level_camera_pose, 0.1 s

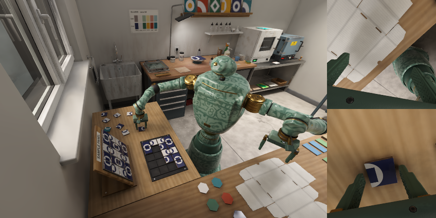R -163 824 870, 1 100 0, -97 1 -23, 61. L 579 618 474, 0 100 0, -77 0 64, 110. Base. Camera 847, 1 59 81, 100 -2 0
R459706467501600500403501477061 L645654368500600500423500564110 B500500500

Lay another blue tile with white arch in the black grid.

R459707467501600500403501477061
